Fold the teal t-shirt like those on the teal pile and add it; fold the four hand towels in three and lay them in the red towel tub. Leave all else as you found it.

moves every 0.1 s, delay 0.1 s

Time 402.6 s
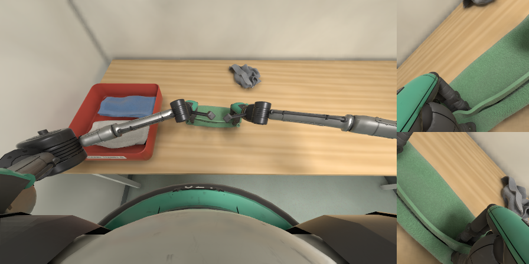C560 R539631343500600503481497598003t515531625i522549625m504550625r487547622l472549609e610550275 L492633346500600504481504402006t516471625i521451625m504450625r488453622l472451609e411575282 E500557

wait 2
Rt501515496i499492497
R501500501 L499500501
R501496502m500496498 L499497502
R501491503i498492497 L499492503
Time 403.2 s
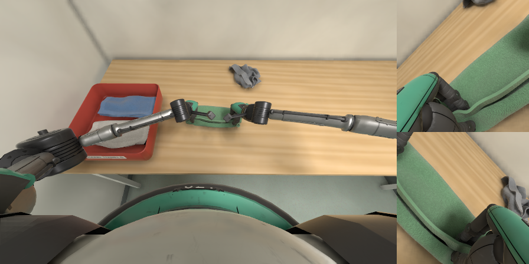C560 R539631343500600503481497598003t515532625i522549625m504550625r487547622l472549609e610549275 L492633346500600504481504402005t516471625i521451625m504450625r488453622l472451609e411575282 E500557

R501486504t501515496 L499486504
R500483504 L499482504
R500481504 L499481504e497492506
R501483503 L499483503e497492506
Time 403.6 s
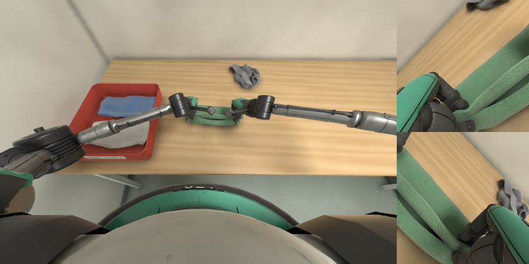C561 R540624344501600503481497598002t515532625i521549625m504550625r487547621l472549609e611547274 L492626347500600504481504402005t516470625i521451625m504450625r488453622l472451609e410573283 E500557

R501487503 L499487503
R501492502 L499492501
hold
hold
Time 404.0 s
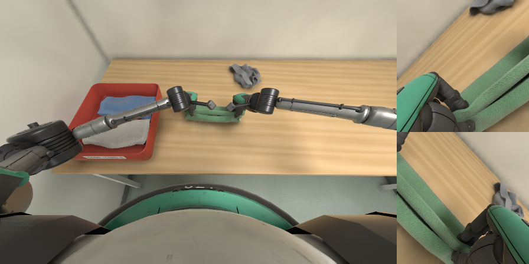C561 R540620345501600503481497598002t515532625i521549625m504550625r487547621l472549609e612545274 L491622348500600504481504402005t516470625i521451625m504450625r488453622l472451609e409571284 E500557

R500500500 L500500500
hold
R500498500 L500497500
R500493500 L500493499
R499485501 L498485498
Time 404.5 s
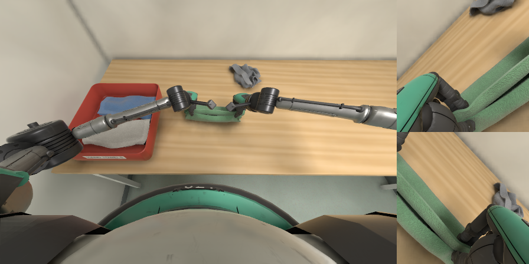C561 R540620345501600503482497598002t515532625i521549625m504550625r487547621l472549609e612545274 L491622348500600504481504402005t516470625i521451625m504450625r488453622l472451609e409571284 E500557

R498477502e502490501 L497477497
R496469502e501486503 L494468496
R492463501 L490463496
R489461501 L486460495
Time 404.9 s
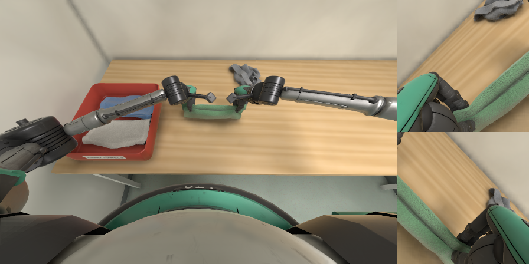C561 R538609346500600503481497598002t515532625i521549625m504550625r487547621l472549609e613541274 L490611347500600504481504402005t516470625i521451625m504450625r488453622l472451609e407568285 E500557

R486461501 L482461494
R482463500 L478463495e481482498
R477466499 L474466496e478480495
R472470498 L470469496
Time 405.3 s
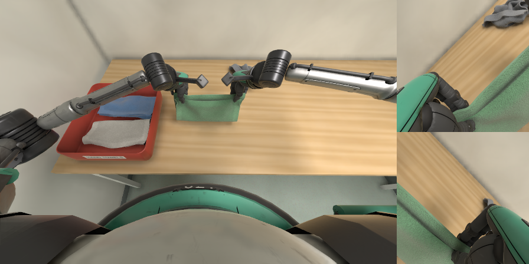C561 R532593346500600503481497598002t515532625i521549625m504550625r487547621l472549609e611537278 L482595345500600504481504402005t516470625i521450625m504450625r488453622l472451609e401562285 E500557

R467473498e483490522 L466473496
R464478496 L462478496
R462482496 L460482497
R460486496 L459487497
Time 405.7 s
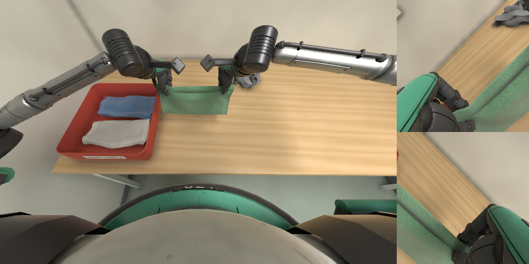C561 R518583345501600503481497598002t515532625i521549625m504550625r487547621l472549609e604534286 L468584343500600504481504402005t516470625i521450625m504450625r488453622l472451609e390555279 E500557

R458490497 L457491497
R457494497e465497524 L456493497
R457496498e463497522 L456495497
R457497498e463500519 L456497498
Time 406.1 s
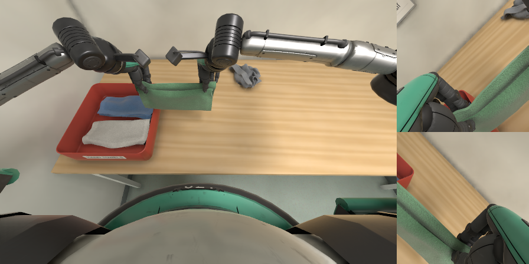C561 R501579343501600503481497598002t515532625i521549625m504550625r487547621l472549609e591533297 L451580342500600504481504402005t516470625i521450625m504450625r488453622l472451609e379547267 E500557

R457497498e461500517 L455497498
R456498498e459499515 L455498498
R457499498e459499512 L455498498
R457499498e459500509 L455498498
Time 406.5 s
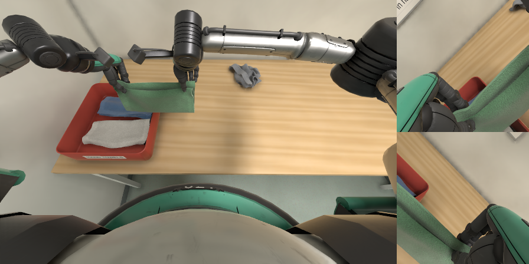C561 R483578342501600503481497598002t515532625i521549625m504550625r487547621l472549609e575532304 L433579341500600503481503402005t516470625i521450625m504450625r488453622l472451609e372537253 E500557

R457499498e458500507 L455498498
R456500498e459500504 L455500499
R456501499e457500502 L455501499500500501500
R456501499e458500499 L455500499
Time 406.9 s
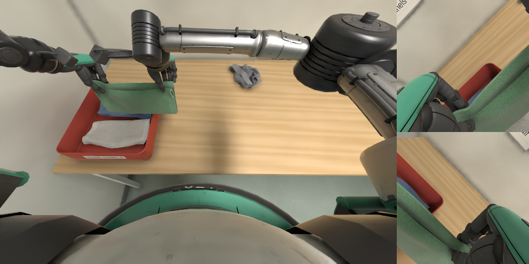C561 R465578342501600503481497598002t515532625i521549625m504550625r487547621l472549609e557532308 L415579340500600503481503402005t516470625i521450625m504450625r488453622l472451609e369528242 E500557

R457503499e458503496 L455502499
R457503499e458502493 L455502500501500500500
R457505499e457501491 L455504499
R459507499e459501489 L458506498
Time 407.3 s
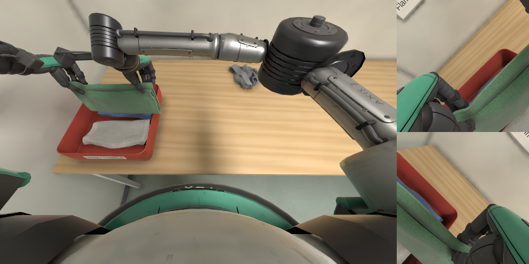C560 R447579341501600503481497598002t515532625i521549625m504550625r487547621l472549609e539532306 L397580340500600504480504402005t516470625i521450625m504450625r488453622l472451609e369521235 E500557

R464507500 L462506499
R472505500 L470505500
R482504500 L480504500
R491503500 L489502500
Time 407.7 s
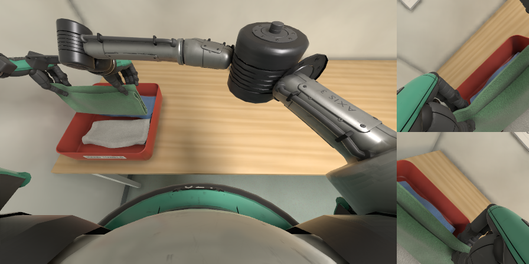C561 R432581341501600503481497598002t515532625i521549625m504550625r487547621l472549609e522532301 L383582340500600504480504402005t516470625i521450625m504450625r488453622l472451609e370519232 E500557

hold
hold
R501500501
hold
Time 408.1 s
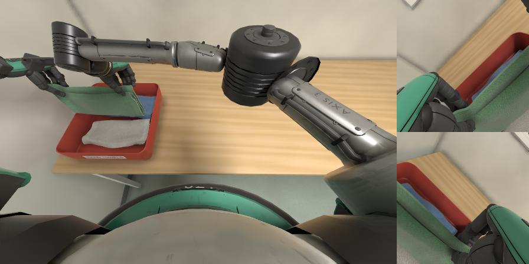C561 R431581341501600503481497598002t515532625i521549625m504550625r487547621l472549609e521533300 L381582340500600504481504402005t516470625i521450625m504450625r488453622l472451609e370519232 E500557

hold
hold
R501503501 L500502500
R501506501 L499505499
